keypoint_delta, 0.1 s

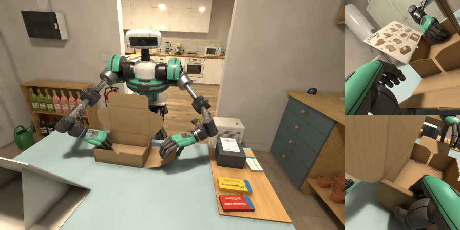R -330 513 691, 9 91 39, 100 -8 -5, 2, tips 20 41 122, 16 58 125, 4 58 123, -12 56 121, -27 55 109. L 2 465 569, -45 88 -15, 84 47 27, 58, tips 16 -11 124, 21 -83 126, 4 -83 125, -13 -84 122, -27 -86 109. Base. Camera 1341, 2 43 90, 100 -4 0

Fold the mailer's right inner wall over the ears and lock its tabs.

R501513499504500503495501503t500529484i503480492m500495498r501496498l501500500 L479471505511501509510514526t502498501i500500500m500500500r500500500l499501500 B500500500
